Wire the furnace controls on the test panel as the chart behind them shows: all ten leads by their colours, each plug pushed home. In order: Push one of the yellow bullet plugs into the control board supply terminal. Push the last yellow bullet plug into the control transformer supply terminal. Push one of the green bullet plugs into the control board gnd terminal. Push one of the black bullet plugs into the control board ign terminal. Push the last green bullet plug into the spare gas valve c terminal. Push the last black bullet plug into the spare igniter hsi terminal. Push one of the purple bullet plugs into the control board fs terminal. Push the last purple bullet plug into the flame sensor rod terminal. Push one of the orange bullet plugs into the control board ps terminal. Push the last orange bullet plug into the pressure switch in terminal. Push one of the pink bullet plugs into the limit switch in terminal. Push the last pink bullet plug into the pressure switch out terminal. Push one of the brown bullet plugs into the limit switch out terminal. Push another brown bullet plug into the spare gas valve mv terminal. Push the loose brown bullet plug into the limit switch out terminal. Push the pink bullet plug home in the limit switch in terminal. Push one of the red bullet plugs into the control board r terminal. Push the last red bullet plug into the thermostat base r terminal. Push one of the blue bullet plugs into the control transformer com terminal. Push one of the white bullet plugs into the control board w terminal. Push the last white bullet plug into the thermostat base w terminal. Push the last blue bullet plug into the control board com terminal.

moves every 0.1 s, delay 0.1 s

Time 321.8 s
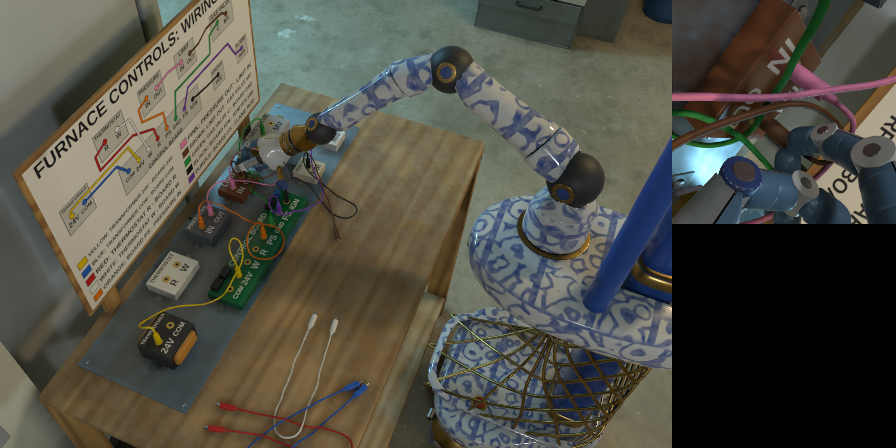C550 R443791537420559508441419508016t500529602i509506643m494506641e560710528

R499507500
R500503499
R499500499
R498497499
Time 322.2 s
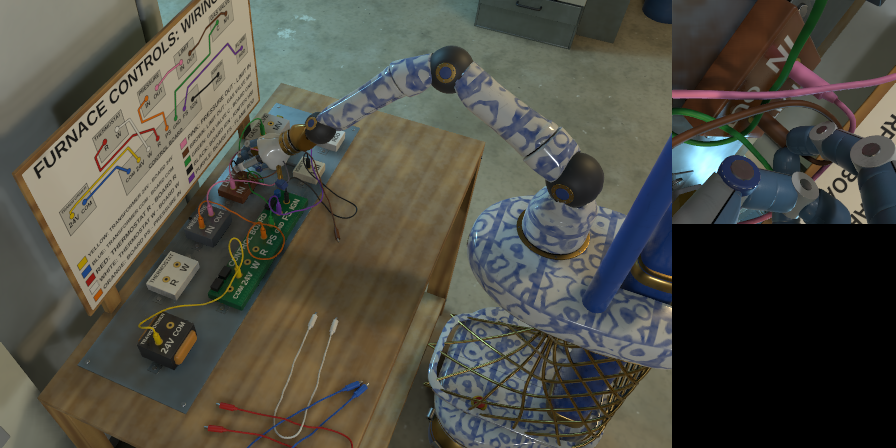C550 R443791537420559508441420508015t500529602i508505643m494505641e560709527

R498495500
R499496500
hold
hold
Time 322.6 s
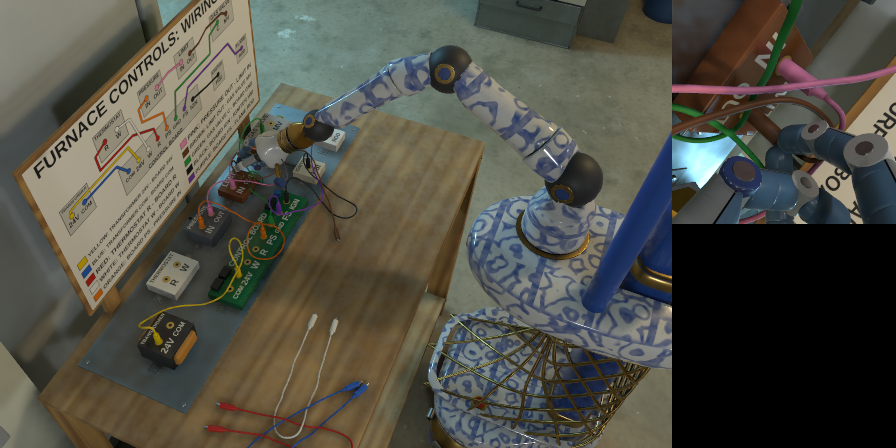C550 R442789536420560508440420508013t500528602i507500642m493500640e560707525

hold
R500493501
R500486501
R500484500
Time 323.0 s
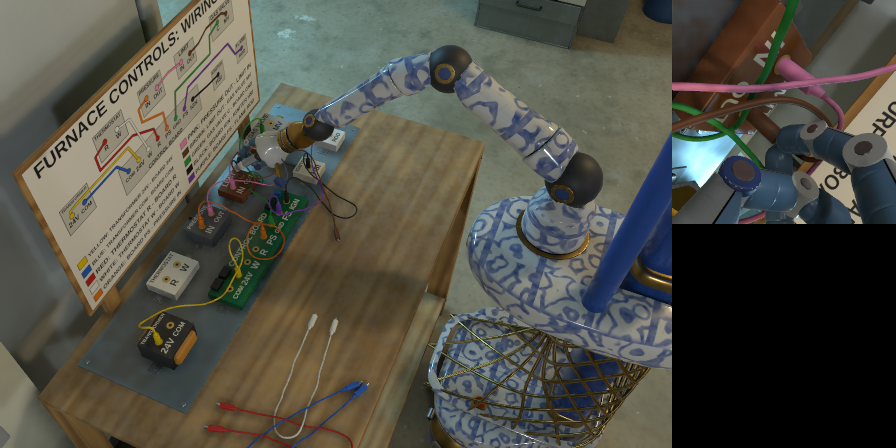C550 R442788536421560508440420508012t500529602i506499641m494500640e560706525

R500484500i488500493
R501489499i491502496
R499499499t500500501
hold
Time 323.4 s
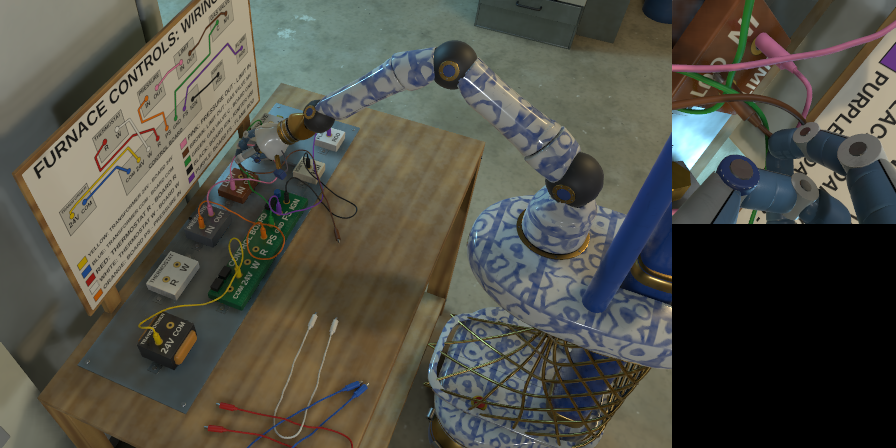C550 R442783536420560508440420508011t500529602i503496639m494501641e561702522

Rt500500499
hold
hold
R500501500
